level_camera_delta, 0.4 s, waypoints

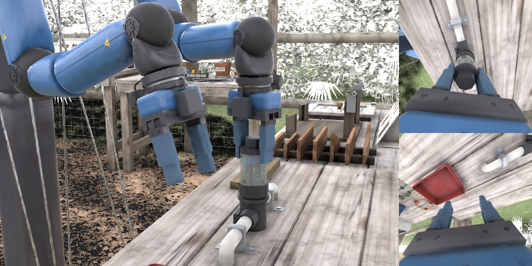R -17 217 731, 26 94 -22, 64 0 77, 63. L 102 251 952, 0 100 0, 69 0 -72, 51. Base. Camera 402, 0 21 98, 100 1 0

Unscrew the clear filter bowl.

R500500500 L500499501500402500486 B500500500
